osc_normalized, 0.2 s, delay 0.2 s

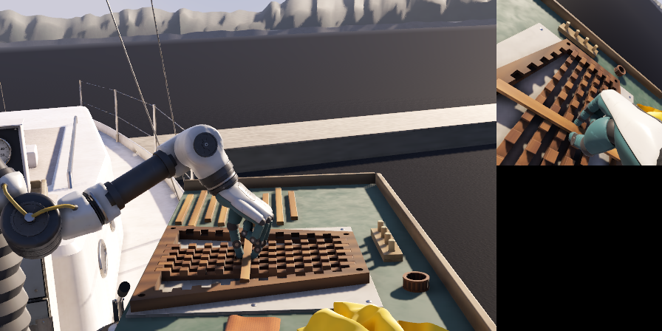R 497 -463 37, -10 10 -99, 84 -53 -14, 4, tips 15 32 125, 16 58 126, 6 45 63, -10 42 57, -22 41 51. Base. Camera -35 -1452 448, 47 86 -21, 87 -49 -5

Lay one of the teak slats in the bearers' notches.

[-0.004, 0.005, -0.008, -0.015, -0.027, 0.000, 1.00, 0.000, 0.000, 0.000, 0.000, 0.000, 0.000, 0.000, 0.000, 0.000, 0.000, 0.000, 0.000, 0.000, 0.000, 0.000, 0.000, 0.000, 0.000]
